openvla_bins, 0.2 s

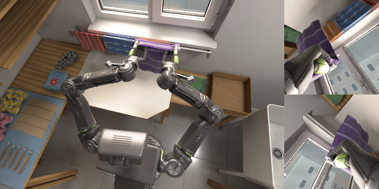R 171 -232 708, 22 -97 11, 12 13 98, 0, tips 15 41 125, 20 53 126, 4 47 126, -12 47 121, -28 49 109. L -24 -272 742, 23 -97 11, -13 -14 -98, 0, tips 17 -42 125, 16 -54 126, 5 -46 125, -13 -47 122, -27 -49 109. Base. Camera 1887, -7 -39 -92

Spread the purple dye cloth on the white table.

127 128 128 128 128 128 1 128 128 128 128 128 128 128 128 128 128 128 128 128 128 128 127 128 128 128 128 128 0 128 128 128 128 128 128 128 128 128 128 128 128 128 128 128 118 169 128
